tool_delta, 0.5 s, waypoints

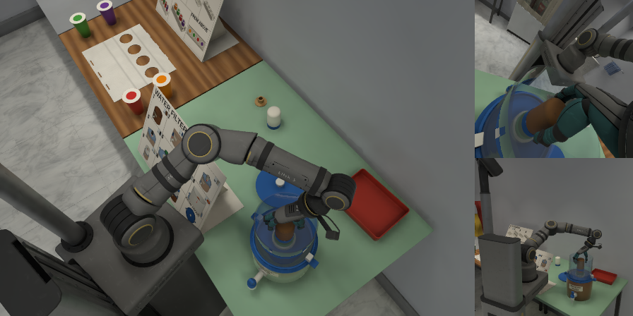R 56 951 333, -1 100 0, -100 -1 4, 61, tips 13 2 105, 18 76 106, 3 76 105. Base. Camera 1199, -6 87 49, 100 7 0

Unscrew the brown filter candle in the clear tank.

R500500500500500500484t500508500i500492500m500490500 B500500500
